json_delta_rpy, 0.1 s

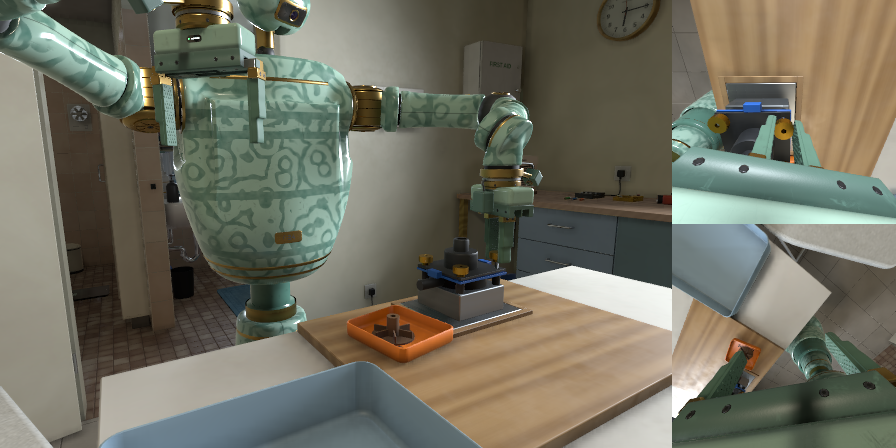R 413 -190 337, 0 0 -100, -64 -77 0, 110. L 440 288 130, 0 0 -100, 98 -20 0, 24. Base. Camera 946 -285 309, -88 44 -17, 45 89 -2

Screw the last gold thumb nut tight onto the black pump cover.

{"left": {"position": {"x": 0.1, "y": -0.3, "z": -2.5}, "rotation": {"roll": 0.1, "pitch": 0.1, "yaw": -5.5}, "grip": 0.00}}
